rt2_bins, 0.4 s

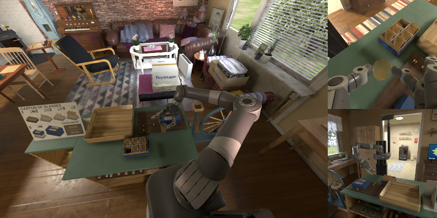R 494 -30 175, -34 59 -74, 85 52 2, 39, tips 0 -33 176, 30 101 174, 0 29 178, -30 94 176. Base. Camera 17 109 917, 63 -18 -75, -29 -96 -1

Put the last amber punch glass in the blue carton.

0 127 149 128 128 129 186 214 128 128 128 128 128 128 128 128 128 128 128 128 128 128 128
